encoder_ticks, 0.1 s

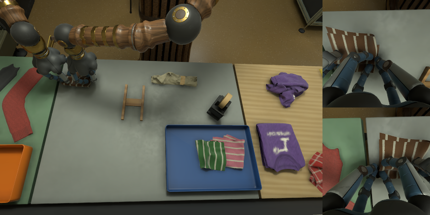R joints 96 89 -134 119 64 -54 -12, 354 -554 22, -1 0 -100, 71 70 -1, 16, tips 0 -9 182, 32 2 179, 1 26 179, -10 2 182. L joints -33 67 -97 66 72 -74 57, 352 -416 21, -1 -1 -100, -70 71 0, 15, tips 0 6 181, 24 -2 180, 1 -29 179, -13 -2 181. Torso joints 424. Base. Camera 824 -112 800, -37 7 -93, 1 100 7
3141,3064,527,3404,2780,1436,1907,16,0,-9,182,32,2,179,1,26,179,-10,2,182,1676,2813,946,2804,2862,1203,2702,15,0,6,181,24,-2,180,1,-29,179,-13,-2,181,424,0,0,2048

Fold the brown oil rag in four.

3140,3061,525,3401,2774,1436,1909,0,0,2,176,20,0,175,0,14,175,6,0,174,1673,2812,945,2797,2863,1201,2699,0,0,1,180,22,0,179,0,-28,179,-2,0,180,424,0,0,2048
